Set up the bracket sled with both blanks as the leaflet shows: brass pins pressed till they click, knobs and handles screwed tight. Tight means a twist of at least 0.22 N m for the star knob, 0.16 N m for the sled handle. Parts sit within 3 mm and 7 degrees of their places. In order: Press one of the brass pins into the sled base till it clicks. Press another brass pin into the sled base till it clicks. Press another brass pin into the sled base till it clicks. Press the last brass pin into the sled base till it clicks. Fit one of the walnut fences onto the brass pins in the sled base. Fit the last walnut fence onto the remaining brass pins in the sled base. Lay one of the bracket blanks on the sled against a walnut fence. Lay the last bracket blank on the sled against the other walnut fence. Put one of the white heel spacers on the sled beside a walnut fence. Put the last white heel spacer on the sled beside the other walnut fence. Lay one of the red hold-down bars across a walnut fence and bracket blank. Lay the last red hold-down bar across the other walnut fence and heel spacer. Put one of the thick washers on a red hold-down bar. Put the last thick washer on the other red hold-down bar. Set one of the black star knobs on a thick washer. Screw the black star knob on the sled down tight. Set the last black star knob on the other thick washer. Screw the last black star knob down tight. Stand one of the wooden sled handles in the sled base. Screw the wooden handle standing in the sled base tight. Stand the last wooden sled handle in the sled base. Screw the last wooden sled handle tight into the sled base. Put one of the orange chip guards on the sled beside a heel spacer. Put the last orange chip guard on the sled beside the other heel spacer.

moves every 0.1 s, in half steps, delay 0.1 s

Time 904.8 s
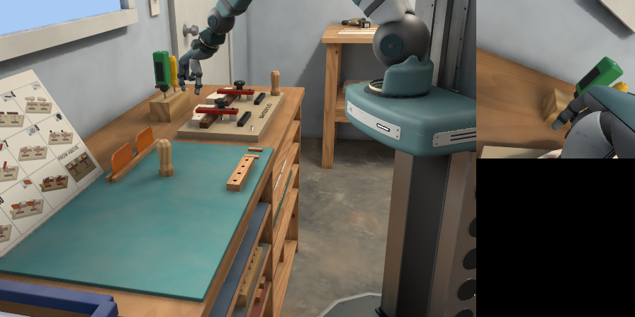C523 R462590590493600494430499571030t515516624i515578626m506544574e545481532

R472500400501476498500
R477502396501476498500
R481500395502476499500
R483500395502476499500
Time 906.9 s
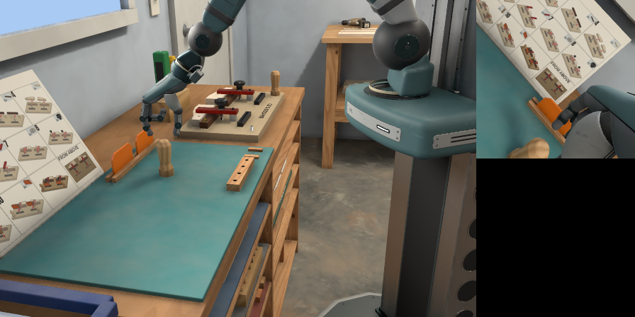C523 R454593506501600500400501510030t515516624i515578626m506544574e544473502

R499502511
R495500512
R497500511
hold
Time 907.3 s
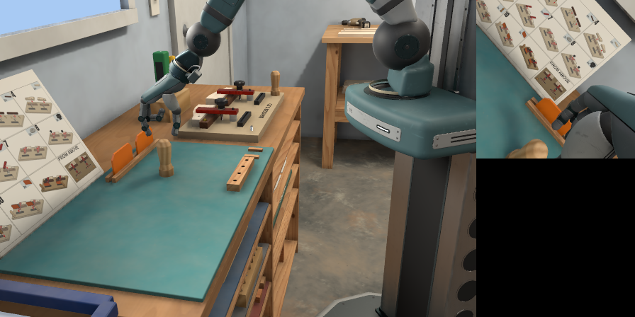C523 R453593506501600500401501510030t515516624i515578626m506544574e543474502

hold
R505514511501500502500
R506528513499502502500
R505534511
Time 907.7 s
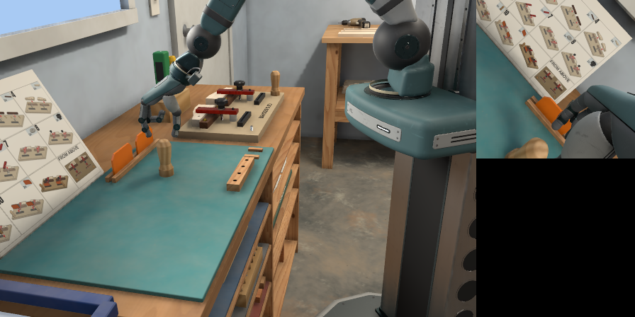C523 R453595507500600501401500510030t515516624i515578626m506544574e543474502

R505534509
R505528509
R504522507
R504512507
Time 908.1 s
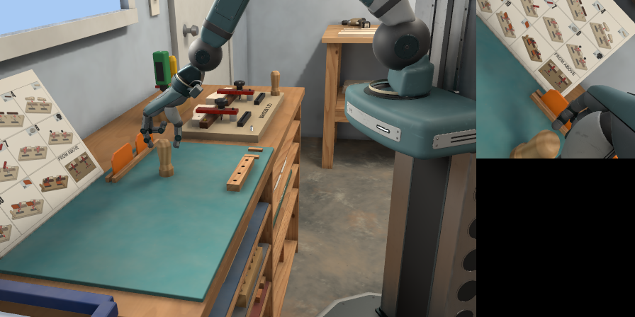C523 R453602507500600500401500511030t515516624i515578626m506544574e538478503

hold
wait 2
Rt500505500i500494500
hold
Rt500505500
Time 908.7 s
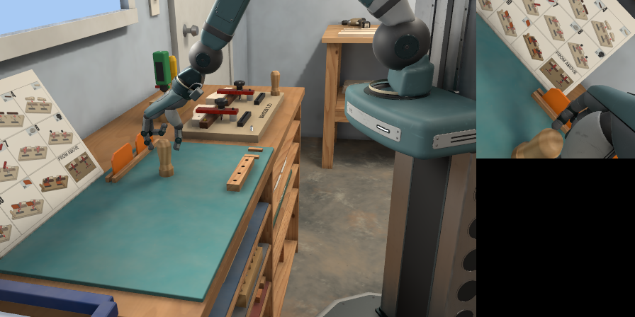C523 R453603507500600500401500511029t515516624i515577626m506544574e537478503

Rt500505500i500494500
Rt500504500i500494500
Rt500504500i500494500
Rt500501500i500498500
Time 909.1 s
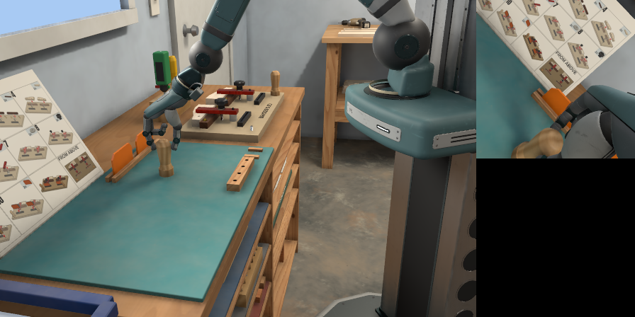C523 R453603507500600500401500511020t515522625i515570626m506544574e537478503

Rt500507499i500493498m500500499
Rt501513497i501487496m500500497
Rt501517496i502484495
Rm500500497
